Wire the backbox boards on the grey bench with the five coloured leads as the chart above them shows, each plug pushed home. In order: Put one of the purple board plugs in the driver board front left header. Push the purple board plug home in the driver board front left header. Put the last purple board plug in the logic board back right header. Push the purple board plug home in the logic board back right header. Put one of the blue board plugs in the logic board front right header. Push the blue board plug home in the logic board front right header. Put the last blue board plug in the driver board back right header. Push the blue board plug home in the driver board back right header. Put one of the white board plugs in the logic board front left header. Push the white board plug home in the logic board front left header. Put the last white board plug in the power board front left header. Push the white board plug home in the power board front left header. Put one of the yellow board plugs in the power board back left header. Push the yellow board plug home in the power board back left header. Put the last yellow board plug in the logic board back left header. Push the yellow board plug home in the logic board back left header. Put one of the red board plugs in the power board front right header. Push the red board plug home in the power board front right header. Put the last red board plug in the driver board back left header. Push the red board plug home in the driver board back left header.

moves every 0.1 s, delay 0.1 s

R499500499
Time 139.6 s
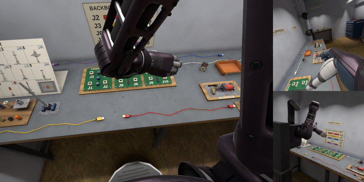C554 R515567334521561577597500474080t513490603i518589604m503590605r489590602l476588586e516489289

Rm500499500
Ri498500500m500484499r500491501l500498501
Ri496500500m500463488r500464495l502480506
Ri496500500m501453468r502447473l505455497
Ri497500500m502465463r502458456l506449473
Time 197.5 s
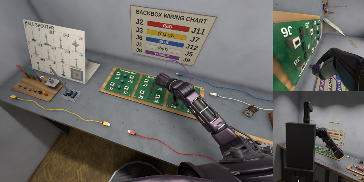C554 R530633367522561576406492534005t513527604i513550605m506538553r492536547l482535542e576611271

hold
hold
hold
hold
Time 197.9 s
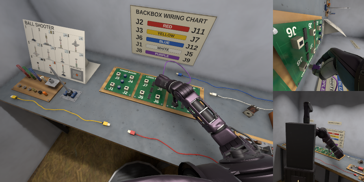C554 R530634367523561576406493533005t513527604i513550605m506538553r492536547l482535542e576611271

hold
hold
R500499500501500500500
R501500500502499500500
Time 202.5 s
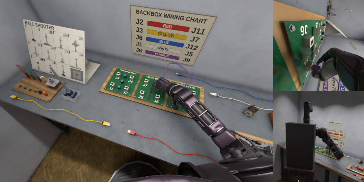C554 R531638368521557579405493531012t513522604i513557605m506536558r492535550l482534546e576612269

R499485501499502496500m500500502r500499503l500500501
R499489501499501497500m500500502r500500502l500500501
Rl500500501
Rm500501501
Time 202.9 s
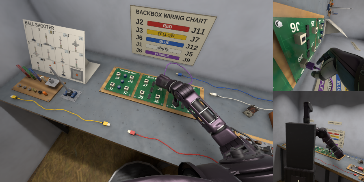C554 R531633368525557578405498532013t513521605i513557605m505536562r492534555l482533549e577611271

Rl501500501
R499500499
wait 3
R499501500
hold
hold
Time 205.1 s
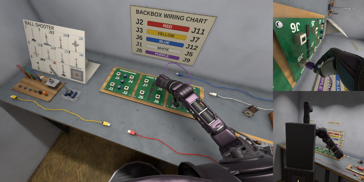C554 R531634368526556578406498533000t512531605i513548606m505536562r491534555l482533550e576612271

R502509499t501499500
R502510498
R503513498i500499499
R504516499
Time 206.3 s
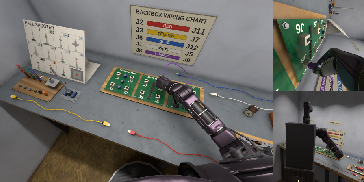C554 R531636368526556578406498533000t513530605i513549606m505537563r491534556l482533550e576612270

Ri501492497
Ri501493497
Rt500501499
Ri501494498
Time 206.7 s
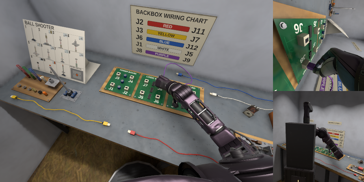C554 R531635368526557578406498533000t512530605i514546605m505537563r491534556l482533550e576612270

hold
Rt501500499i501496498
R500499499t501488500i500508499
R500498499t500486500i499511499
R498495493t500490500i499512499
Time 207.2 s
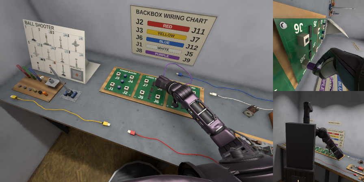C554 R531635368526557578406498533010t513521604i514552604m505537563r491534556l482533550e576612270

R495490485t500497500i499508501
R492481479499502502500
R491472477498504505500
R495466481497507509500t500501500e496505491
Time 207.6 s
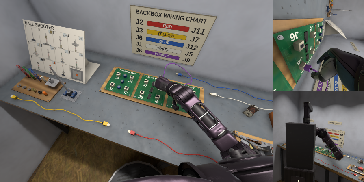C554 R529630362526558577406497534017t513518604i513560605m505537563r491534556l482533550e576613267

R501466486496509512500e495505494
R508474493494511514500
R515483500494512515500
R520490505494512515500
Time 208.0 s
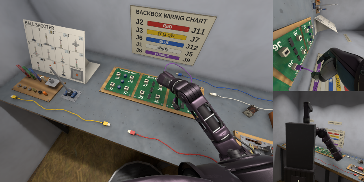C554 R532618357525568569415482549017t513519604i513560605m505537562r491534556l482533550e574615265

R522495508494512515500
R523498509494512515500
R524500509494512515500
R524500509494512515500
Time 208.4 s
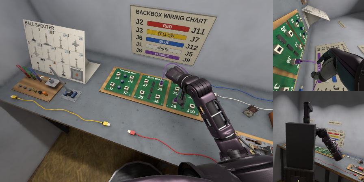C554 R540617360520577560427471562017t513519604i513560605m505537562r491534556l482533550e574615265

R525500510494512515500
R525500510495512515500
R524501510495512515500
R523501509494512515500
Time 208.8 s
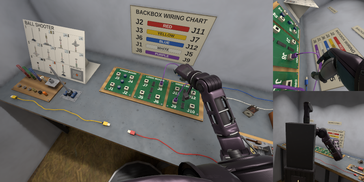C554 R551618364511586551448462576017t513519604i513560605m505537562r491534556l482533550e574615265

R524501509494512515500
R524500509494512514500e495501507
R524500509494512514500
R523501509494512515500
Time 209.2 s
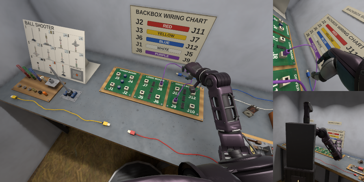C554 R559619367501590543467460585017t513519604i513560605m505537562r491534556l482533550e573615267

R523501509494512515500
R523501509494513515500
R523500509494512514500
R523500509494512515500
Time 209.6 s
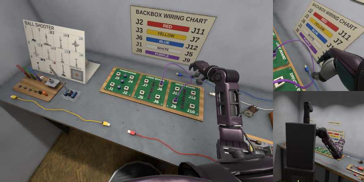C554 R570619370487592536494463593017t513519604i513560605m505537562r491534556l482533550e572614273

R522500508494512515500
R523500508495512515500
R522500508494512514500
R522501509494512514500
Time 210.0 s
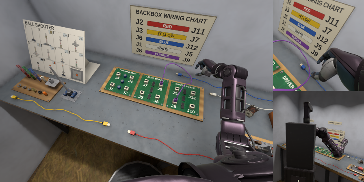C554 R578620373474591532513470595017t513519604i513560605m505537562r491534556l482533550e572612276

R521502509494512515500
R520505509494512515500
R519509509494512515500
R515517509495512513500
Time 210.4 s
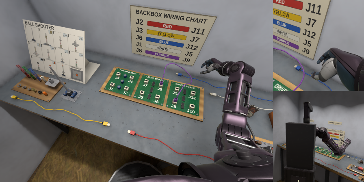C554 R586621377460587530533483593017t513519604i513560605m505537562r491534556l482533550e573608282

R510525509495511512500
R503531509496509510500
R498534507497506507500
R495534506498504505500
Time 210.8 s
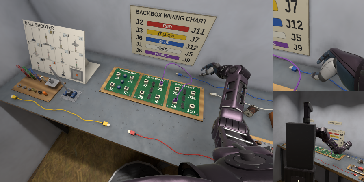C554 R589631381450581531548496588017t513519604i513560605m505537562r491534556l482533550e571607287

R495530505498504504500
R496521503499503503500
R497511501
hold
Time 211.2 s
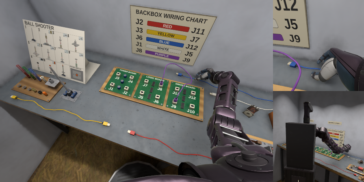C554 R588643383447579532551500586017t513519604i513560605m505537562r491534556l482533550e568607290

hold
hold
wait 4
R492499504500502500500
R483500508501504499500
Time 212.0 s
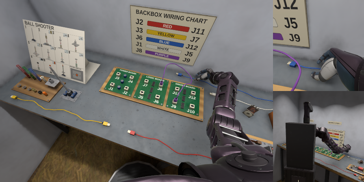C554 R587643383447579532552500585017t513519604i513560605m505537562r491534556l482533550e567607290

R476500511502505499500
R475501511502505499500
R474501511502505499500
R474501511501505499500
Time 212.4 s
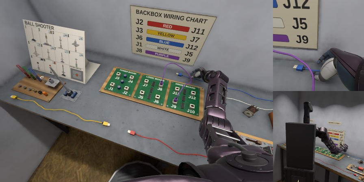C554 R579643388450579537557498582017t513519604i513560605m505537562r491534556l482533550e562610290

R475502511501504499500
R476503511502504499500
R481505508502503499500
R487507505501502499500
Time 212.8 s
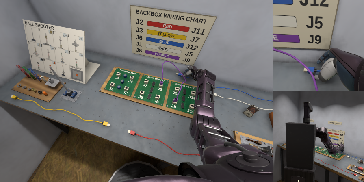C554 R570644392454579541562496578017t513519604i513560605m505537562r491534556l482533550e555612292

R493509503
R495509502
R497505501
hold
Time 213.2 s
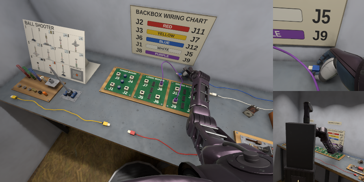C554 R567648394455579542563495578017t513519604i513560605m505537562r491534556l482533550e552612293

R499499499
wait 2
Rt500504500i500496500
hold
Rt500504500i500496500
